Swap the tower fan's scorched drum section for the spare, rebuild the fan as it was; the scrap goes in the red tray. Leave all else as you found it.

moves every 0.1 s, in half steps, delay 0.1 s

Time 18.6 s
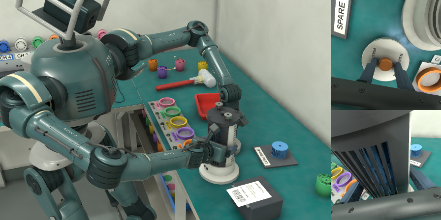C530 R546685508553534577582500443094e462639421 L556709537500600500403500475042e528619599

L499442497
L501424498500500500497
L503410495
L504400491
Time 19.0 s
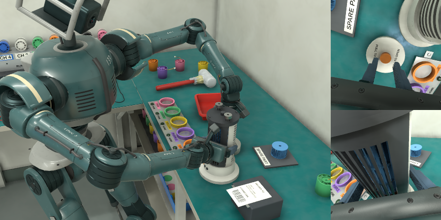C530 R546685508553534577582500443094e462639421 L557695537500600500403500475035e526616603

L506396487500500500500
L507398486
L510406482500510500500
L509416480500522500500
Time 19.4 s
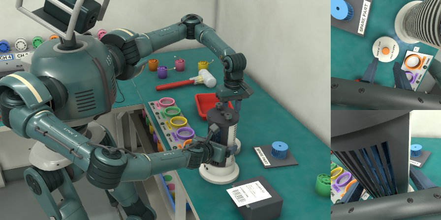C530 R546685508553534578582500443094e462640421 L558673534501600499403500476035e525612603

L508432481500548500500e508472481
L507442483501574503500
L506448480501590503500
L506452477500596500500
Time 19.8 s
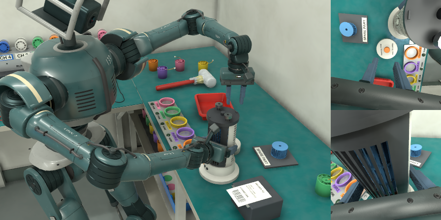C530 R546685508553534578582500443094e462639421 L559658531500600500402500518035e527607598

L506454477500598500500
L504454476500598500500e509476472
L500456471499600502500
L497458466499598502500
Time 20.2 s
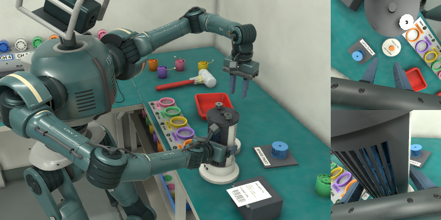C530 R546685508553534578582500443094e462639421 L560648525500600500439500579035e529602593

L488464465500598500500
L477472462500598500500
L466486465500600500500e506490480
L460500470500598500500e504494488
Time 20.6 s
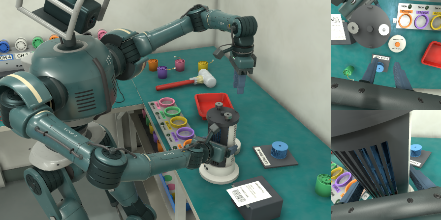C530 R546685508553534578582500443094e462639421 L556640517500600500509500600035e531600587

L454510478499596502500e502502497
L451518486499592502500e502508501
L454520493500570500500
L460522499500544500500
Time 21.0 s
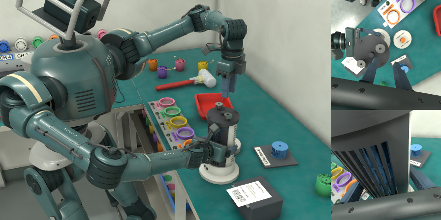C530 R546685508553534578582500443094e462639421 L546643513500600500571500570035e532601587

L474516502499522502500
L490506500
L498502499
hold
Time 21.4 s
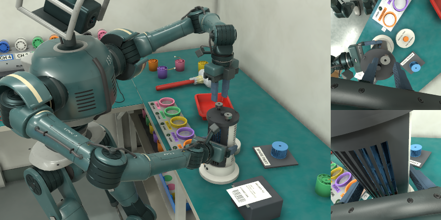C530 R546685508553534578582500443094e462639421 L542646513500600500581500559035e532602588

hold
L501514498
L502528497
L501532498
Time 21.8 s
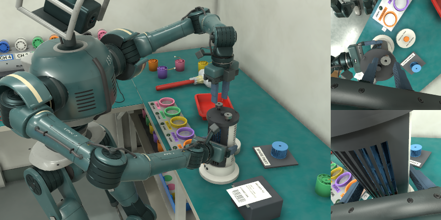C530 R546685508553534577582500443094e462639421 L542649513499600500580500559035e532603587

L500528500
L499516502
hold
hold
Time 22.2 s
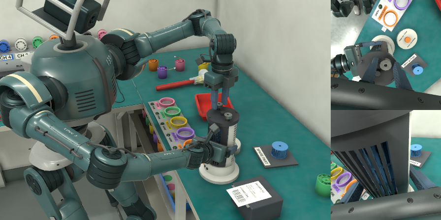C530 R546685508553534577582500443094e462639421 L542653513499600500580500560035e532605588

L500500500500500500480
hold
hold
hold
L501500498500492500500
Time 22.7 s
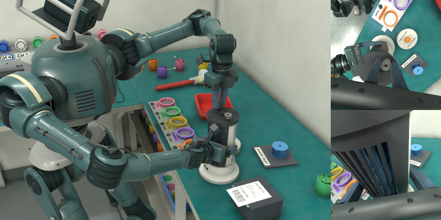C530 R546685508553534577582500443094e462639421 L542653513499600500580500560023e532605588

L501500498501456498492
L501500498501418498500e497488501
L501500498501400498500
L500500500501396498500
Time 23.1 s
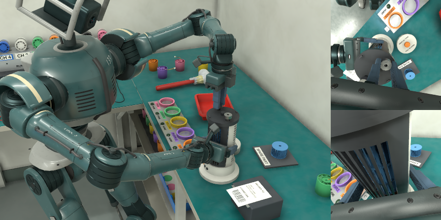C530 R546685508553534577582500443094e462639421 L542653513499600500550500587023e532603588

L500500500501394498500
L501498498501396498500e498490499
L501500498501396498500
L501500498501394498500
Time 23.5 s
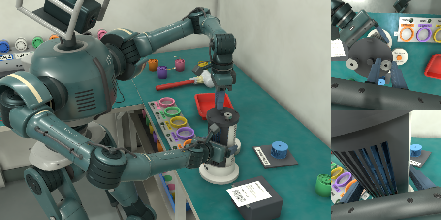C530 R546685508553534578582500443094e462639421 L542653513499600500474500597023e532602588

L501500498501394498500e497488498
L501500498503396499500
L501498498502396501500
L501500498500396500500
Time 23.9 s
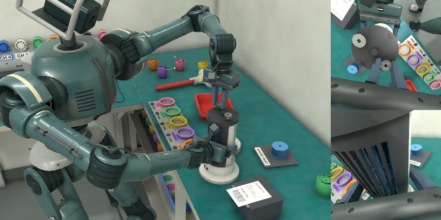C530 R546685508553534578582500443094e462639421 L542653513499600500413499550023e531600588

L501500498501396498500e497486498
L501500498501396498500
L501500498500396500500
L501498498500394500500
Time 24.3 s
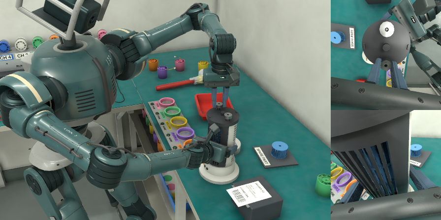C530 R546685508553534577582500443094e462639421 L542653513499600500403499474023e531599588

L501498498501396498500e497486498
L501500498501396498500
L501500498501396498500
L501498498501394498500e495486497
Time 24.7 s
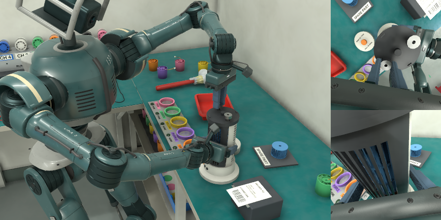C530 R546685508553534577582500443094e462639421 L542652513499600500450499414023e530597588

L501498498501396498500
L501498498503396499500
L501498498503396499500e496484495
L501498498501394498500
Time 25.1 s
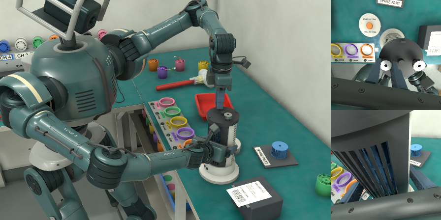C530 R546685508553534577582500443094e462639421 L542652513499600500525500403023e529594588

L501498498501396498500
L501498498502396501500e496484495
L501498498502394501500
L501498498503402499500
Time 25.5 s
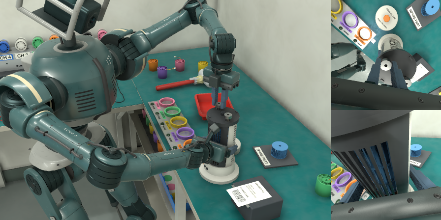C530 R546685508553534577582500443094e462639421 L542652513500600500586500449023e528591587

L501498498501440498500
L501498498500478500500
hold
hold
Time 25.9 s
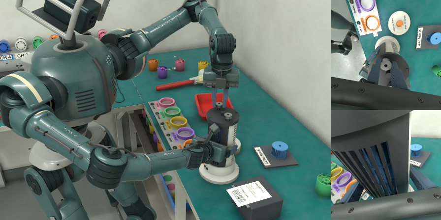C530 R546685508553534577582500443094e462639421 L542652513500600500599500485023e528590587

L501498498500510500510
L501498498500548500509
L500500500500588500500e502508504
L500502500499608502500
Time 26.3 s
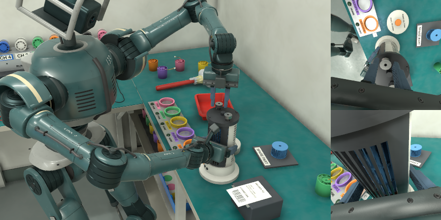C530 R546685508553534577582500443094e462639421 L542652513500600500592500462032e528591587

L500500500499610502500
L500500500500610500500e503510502
L500500500498610499500
L500500500500610500500
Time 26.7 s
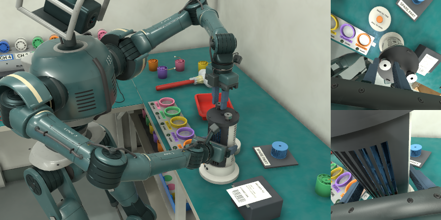C530 R546685508553534577582500443094e462639421 L542652513500600500534500406032e529594587

L499500502500610500500
L500500500499610502500e503508502
L500500500499610502500
L500500500500612500500
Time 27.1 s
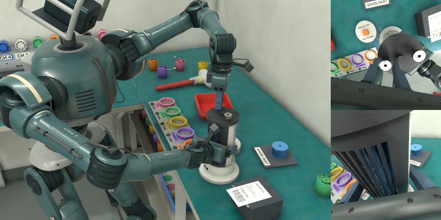C530 R546685508553534577582500443094e462639421 L542652513499600500454500411032e530596588

L500502500500610500500e502506501
L500500500499612502500
L500500500499610502500
L500500500497610501500
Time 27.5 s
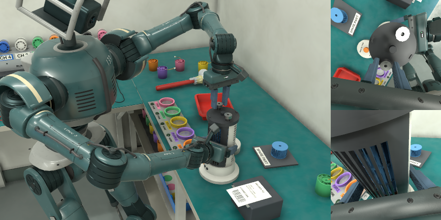C530 R546685508553534577582500443094e462639421 L542652513499600500403499474032e531599587

L500500500498610499500e502508501
L500500500500610500500
L500500500500610500500
L500500500499610502500e502506501
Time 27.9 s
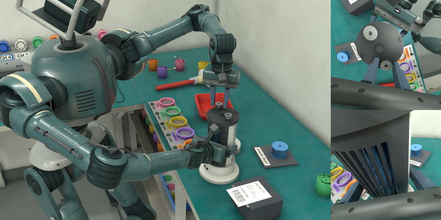C530 R546685508553534577582500443094e462639421 L542652513500600500416500554032e531601588

L500500500499610502500
L500500500500612500500
L500500500500610500500
L500500500500610500500e501502498
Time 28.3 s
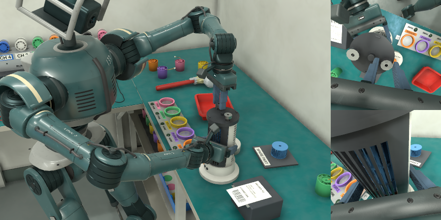C530 R546685508553534577582500443094e462639421 L542652513500600500483500599032e532603588

L502500501500610500500
L500500500499610502500
L500500500499612502500
L500500500500612500500e501504503
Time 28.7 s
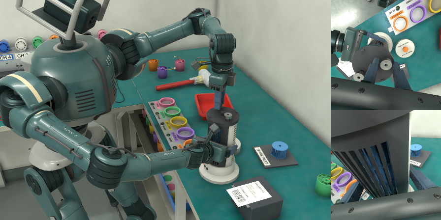C530 R546685508553534577582500443094e462639421 L542652513499600500561500579032e532605588

L500500500500596500489
L500500500500518500500
L500500500500436500500
L502500501500396500500e497490501
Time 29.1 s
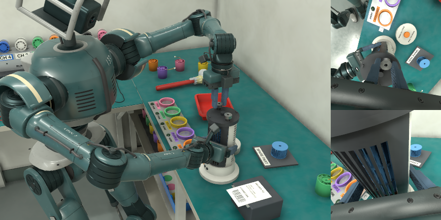C530 R546685508553534577582500443094e462639421 L542652513500600500586500552025e532605588

L500500500501388498500
L500500500501390498500
L500500500500390500500
L500500500500390500500e497488498
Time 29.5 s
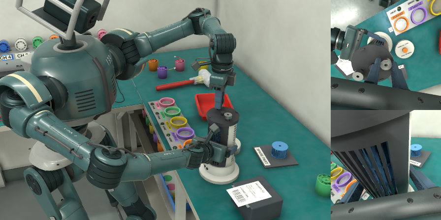C530 R546685508553534577582500443094e462639421 L542652513500600500519500598024e532603588

L500500500500390500500
L500500500500390500500
L498500499500388500500e498490496
L499500497501390498500
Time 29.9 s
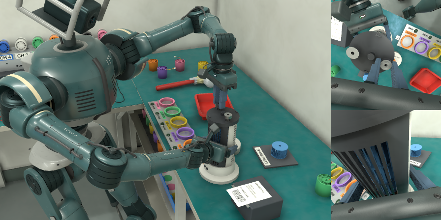C530 R546685508553534577582500443094e462639421 L542652513499600500441500581024e531601588

L499500497501388498500
L501500498500388500500e497490501
L503500499500390500500
L501500498501390498500
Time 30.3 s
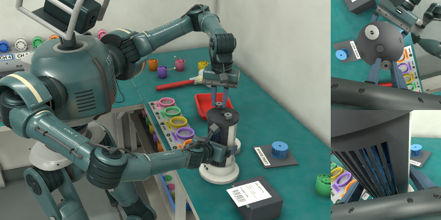C530 R546685508553534577582500443094e462639421 L542652513499600500401499511023e531599588

L501500498501390498500e496490502
L500500500500390500500
L500500500500390500500
L500500500500390500500e496486499
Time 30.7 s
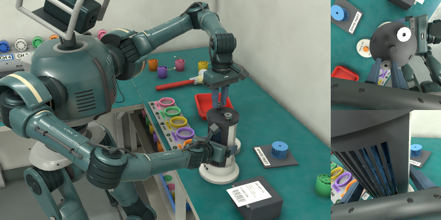C530 R546685508553534577582500443094e462639421 L542652513499600500425499434023e530598588

L501500498501390498500
L501500498501388498500
L501500498500388500500
L501500498500390500500e494486498
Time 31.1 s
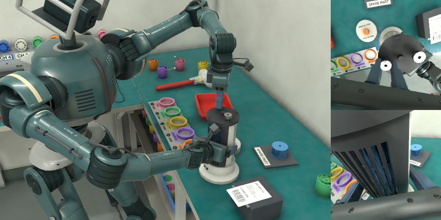C530 R546685508553534577582500443094e462639421 L542652513500600500498500400023e530595588

L501500498500390500500
L499500497500390500500
L499500497501388498500e496484495
L499500497503388499500
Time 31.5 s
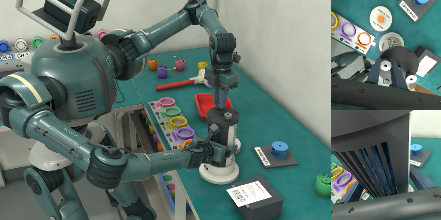C530 R546685508553534577582500443094e462639421 L542652513500600500573500431023e528592587

L499500497500398500500
L501500498500436500500
hold
hold
